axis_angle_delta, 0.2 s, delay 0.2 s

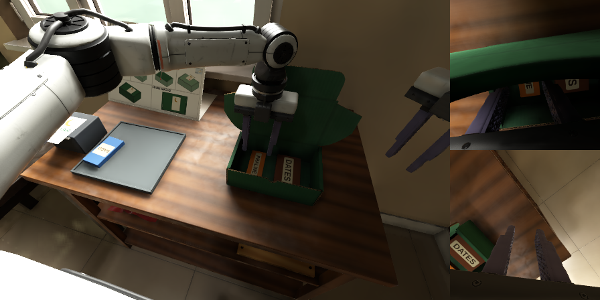R 516 -257 162, 0 1 -100, -72 -70 0, 34. L 531 47 88, 0 0 -100, 1 -100 0, 55. Base. Head 17 47. Camera 146 23 479, 65 20 -73, 29 -96 0

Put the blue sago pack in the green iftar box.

right position: 0.0 0.0 0.1
left position: -0.5 7.9 3.4; rotation: -0.18 0.49 -0.85 0.7; gripper: 7.8
base: 0.0 0.0 0.0
